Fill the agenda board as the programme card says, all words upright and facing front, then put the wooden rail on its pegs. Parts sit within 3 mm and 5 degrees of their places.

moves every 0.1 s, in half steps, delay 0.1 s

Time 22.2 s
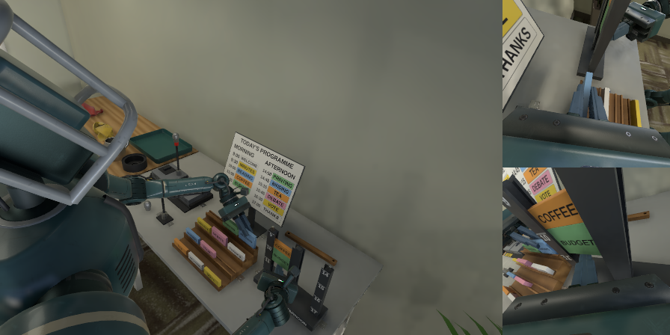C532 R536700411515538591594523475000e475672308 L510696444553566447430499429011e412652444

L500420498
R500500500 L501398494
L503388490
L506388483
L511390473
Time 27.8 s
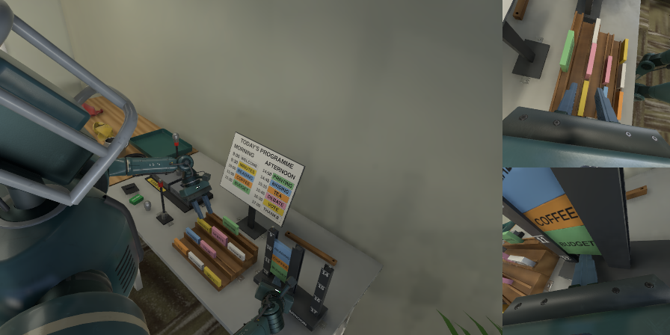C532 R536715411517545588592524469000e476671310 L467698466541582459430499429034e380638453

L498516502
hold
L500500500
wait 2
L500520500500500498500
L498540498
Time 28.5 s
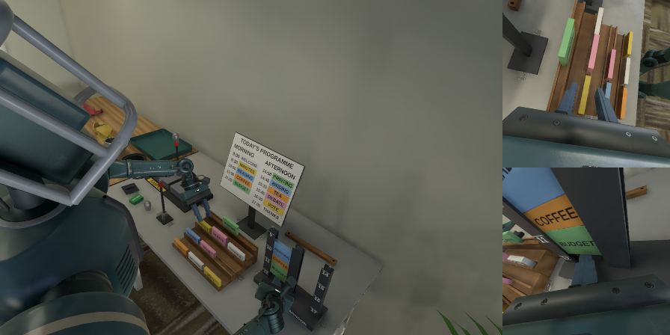C532 R536715411517545588592524469000e476671310 L467700466540582460430499429034e381640452

L498544498
L500530500
L500514500500500500500
hold
hold
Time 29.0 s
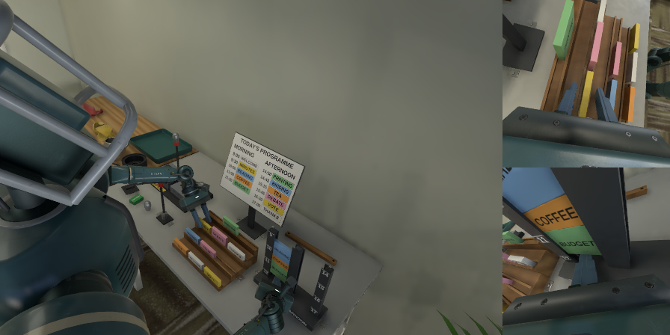C532 R536715411517545588592524469000e476671310 L466708466541582459430499429034e383643451

L500500500500500500466
hold
hold
hold
hold
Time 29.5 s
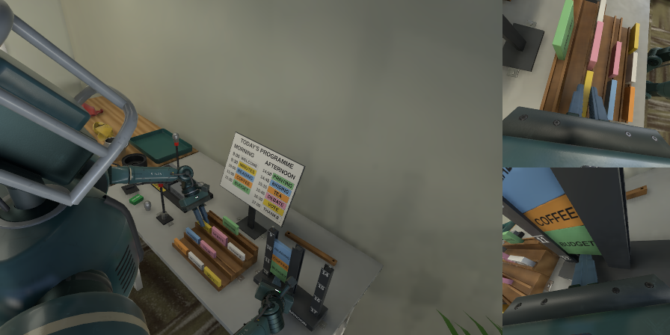C532 R536715411517545588592524469000e476671310 L466708466540582459430499429011e383643451

hold
L500496500
L500468500
L502436498
L511410493e485470514
L522398484
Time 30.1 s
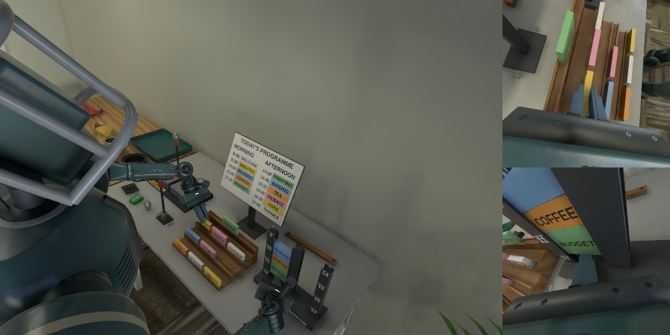C532 R536715411517545588592524469000e476671310 L467699466540582460430500429011e380638453

L534396474
L545402465
L556412456
L565420451
L573430444
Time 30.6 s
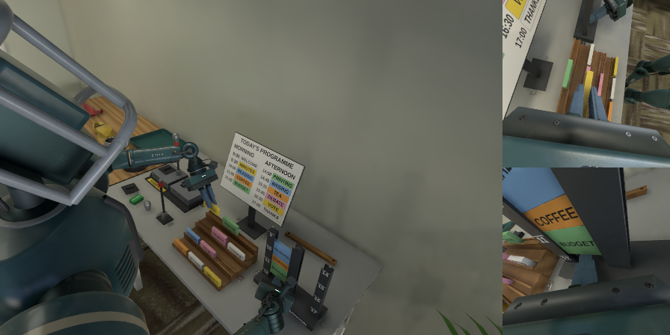C532 R536715411517545588592524469000e476671310 L476676459540582460430499429011e384634456

L576438440
L578448438
L580456434
L583464429
L585472429
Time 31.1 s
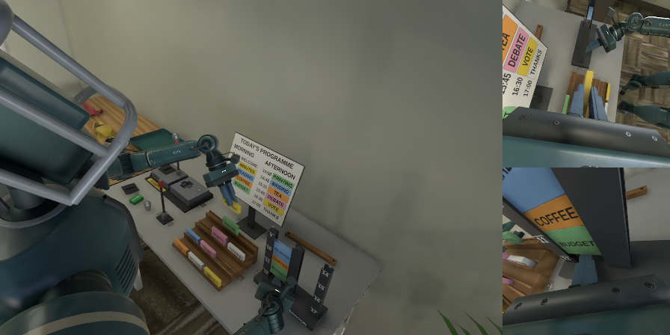C532 R536715411517545588592524469000e476671310 L496661443540582460430499429011e403637457

L585478427
L585484425e593510468
L583490425
L585494423
L579498428
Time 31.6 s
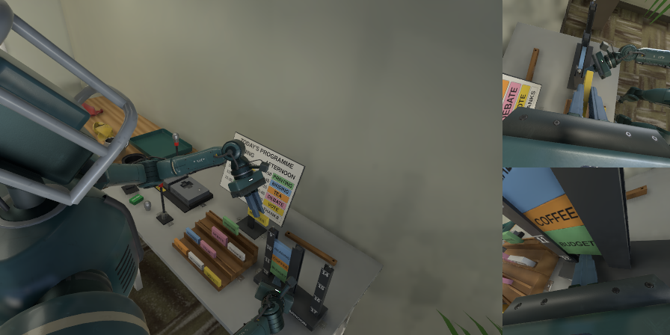C532 R536715411517545588592524469000e476671310 L518656423540582459430499429011e427639450

L572502434
L551504453
L531502471
L513500487
hold
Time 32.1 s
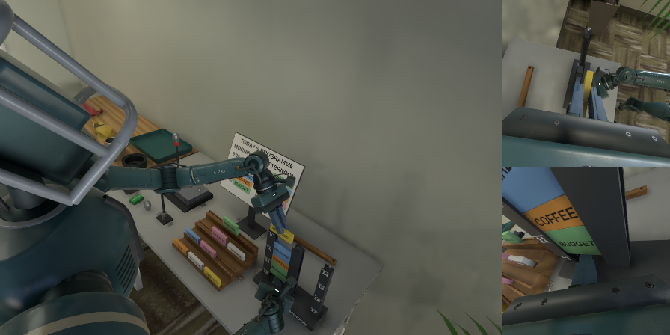C532 R536715411517545588592524469000e476671310 L534657409540582460430499429011e443637441

hold
hold
hold
L511506513
L522514522
L520518520
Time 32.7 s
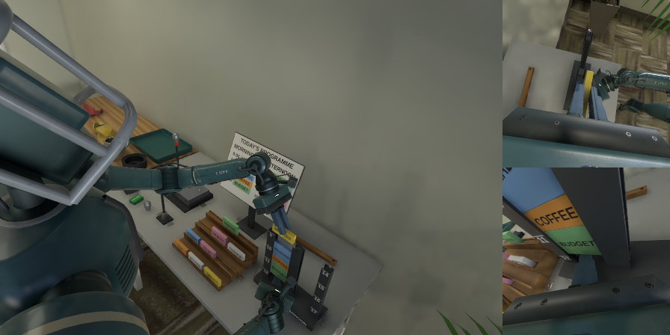C532 R536715411517545588592524469000e476671310 L536657410540582460430499429011e443637441

L509522509
L502526504
L500532500
L500536500
L500536500
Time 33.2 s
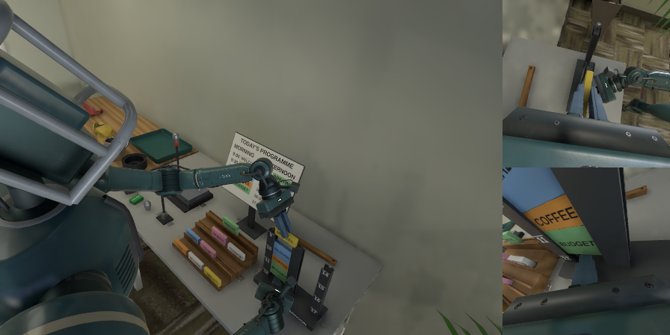C532 R536715411517545588592524469000e476671310 L538664412540582460430499429011e444638440

L500526500
L500516500500500500513
L500508500
hold
hold
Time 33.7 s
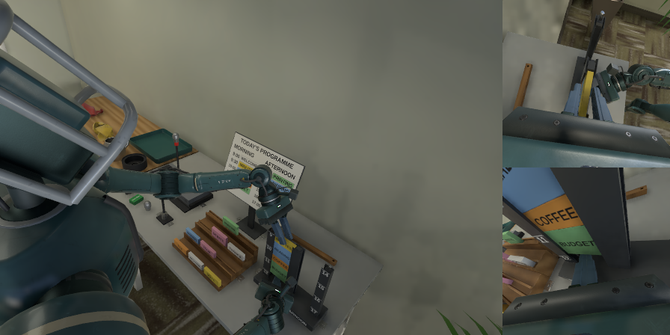C532 R536715411517545588592524469000e476671310 L538669412540582460430499429024e443640439

L498494500500500500510
L493468507
R498500500 L480442516498500498500e490490517
R495506494 L450438525496500496500
R493510489 L418456528495500494500
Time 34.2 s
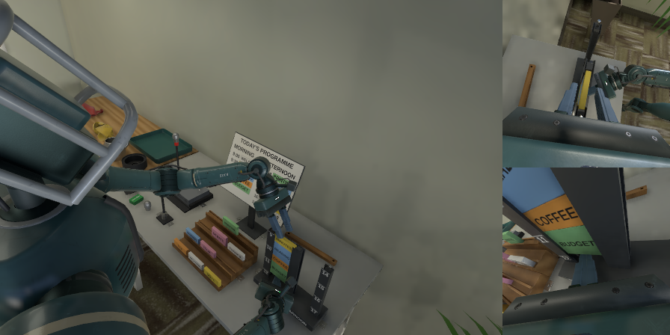C532 R536715411517545588592524469000e476671310 L535662414541581459430499429034e442639441

R492508485e498506480 L401486530495500494500
R490500481e497508472 L392514527496500496500
R485492469 L394536525496500496500
R482484458502498500500 L396548523496502496500
R497462454504496498500 L400558520496502496500
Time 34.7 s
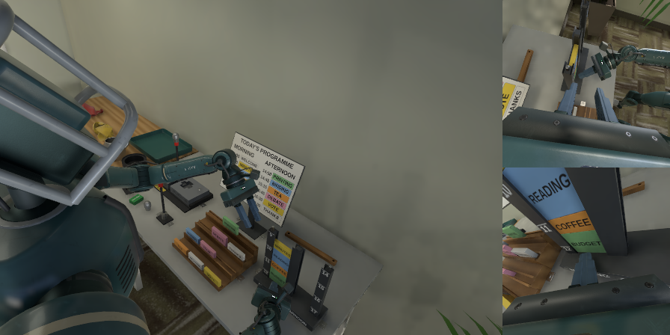C532 R532715404517544588592524470000e473674302 L506664422545578456430500429034e411644451

R518440456508496497500 L403562518496500496500
R536420456510494495500 L405568518496500498500
R540412456512492495500 L411570517496500498500
R546408457512492495500 L415574517496500498500
R546408457512492495500e533490472 L417580514498500496500e412482483
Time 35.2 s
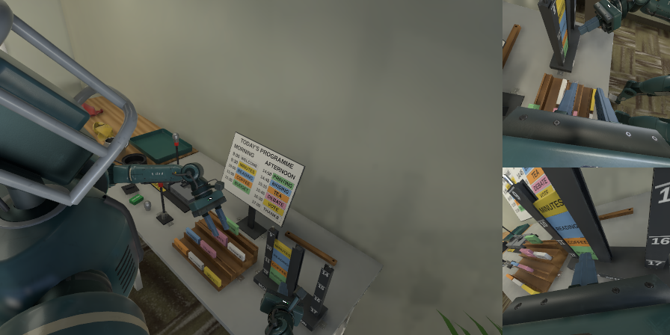C532 R540695392514536592595523477000e478674290 L482681427547575453430499428034e382641451

R544412461512492495500 L421584514498502496500
R539422466510494495500 L427588513496500496500
R528446475506496497500 L441590512496500496500
R516468484504498498500 L454586507
R507486493 L472566505498500498500
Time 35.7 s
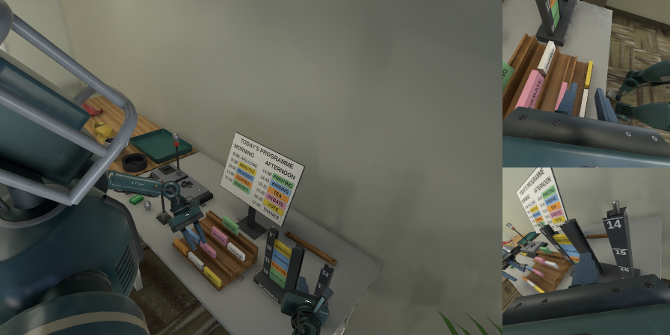C532 R548678384511530595596521483000e484672286 L466701429550571451430500429034e368640447

L488542501498500498500
L498520500
hold
hold
hold
hold
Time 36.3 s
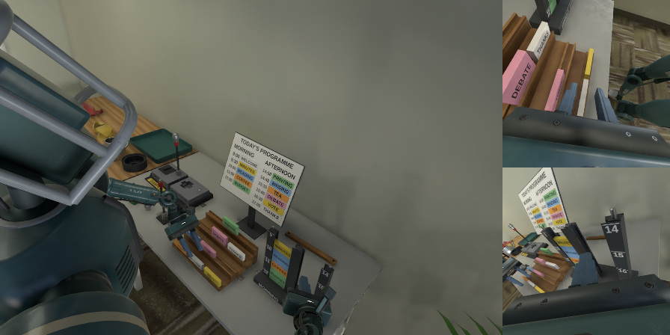C532 R549677384511529595596520483000e485672285 L463709430550570450430499429034e367643444

L502524500
L502546502500500502500
L502548500
L502534500
L500520498
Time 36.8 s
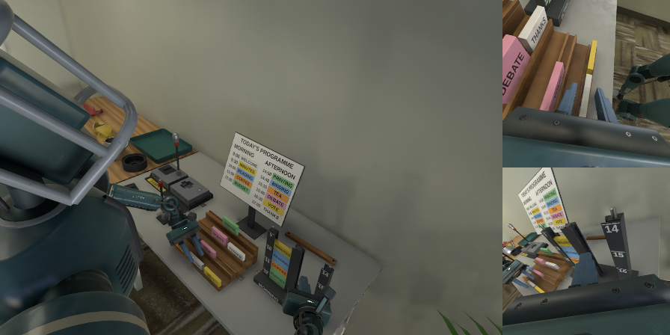C532 R549677384511529595596520483000e485672285 L464717430550571450430499429034e370648441

hold
hold
L500500500500500500466
hold
hold
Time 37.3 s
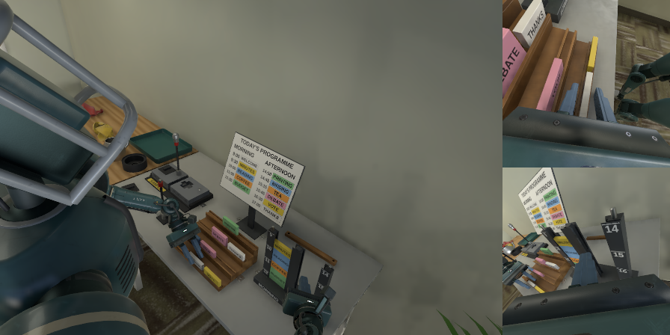C532 R549677384511529595596520483000e485672285 L464718430550571450430499429026e370649441

hold
hold
hold
L500494500
L504470500
